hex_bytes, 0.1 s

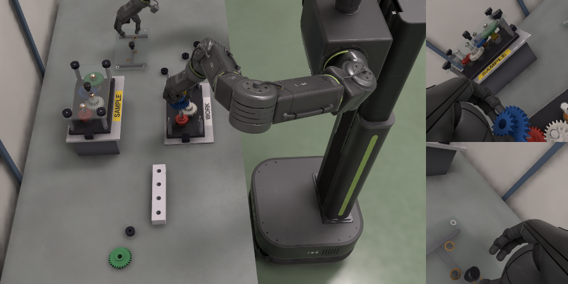R -283 1083 1279, 1 100 0, -97 0 -23, 32, tips 12 17 105, 20 62 105, 6 62 105, -8 34 56, -18 33 50. L -97 1032 927, 0 100 0, 100 0 10, 26, tips 13 -19 104, 20 -59 105, 6 -56 106, -8 -35 47, -18 -35 42. Base. Camera 1173, 0 80 60, 100 0 0

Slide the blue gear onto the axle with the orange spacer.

7F97FE8028008008009988008008008008008008008008008008008008008008008ED8118138017FC832DCA800800800800800800800800800800800800800800800800800800
